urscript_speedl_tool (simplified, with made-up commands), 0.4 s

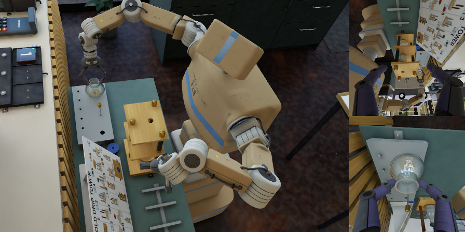R -233 1340 1053, 9 94 -33, 97 0 25, 49, tips 0 -33 146, 0 33 147. L 79 1039 492, -13 86 48, -97 0 -25, 90, tips 0 54 146, 0 -53 147. Base. Camera 1436, 11 83 55, 99 -13 0

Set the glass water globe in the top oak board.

right: speedl(in_tool([-0.012, 0.000, -0.035, 0.00, 0.00, 0.00]), a=5)
right: rq_move(193)
right: set_thumb([0.000, 0.055, -0.018])
right: set_index([0.000, -0.075, -0.029])
left: speedl(in_tool([0.000, 0.000, 0.000, 0.00, 0.00, 0.00]), a=5)
left: rq_move(72)
left: set_thumb([0.000, 0.000, 0.000])
left: set_index([0.000, 0.000, 0.000])
set_base([0.000, 0.000, 0.000])
